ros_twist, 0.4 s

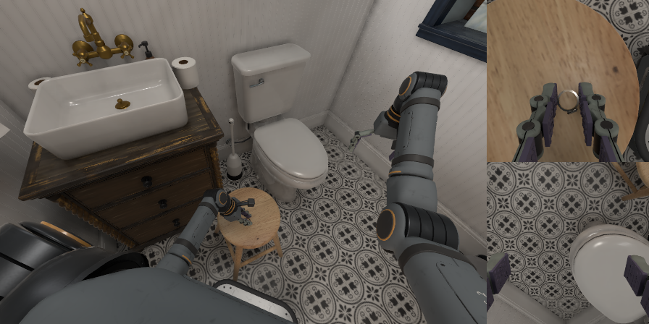R 641 -217 832, 0 0 -100, 0 100 0, 106. L 433 118 511, 20 -46 -87, -91 -41 0, 21. Camera 125 25 1306, 58 21 -79, 34 -94 0

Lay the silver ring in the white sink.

right_twist: {linear: {x: 0.000, y: 0.000, z: 0.000}, angular: {x: 0.00, y: 0.00, z: 0.00}}
right_gripper: {position: 0.106}
left_twist: {linear: {x: 0.069, y: 0.071, z: 0.216}, angular: {x: 0.00, y: 0.01, z: 0.21}}
left_gripper: {position: 0.018}
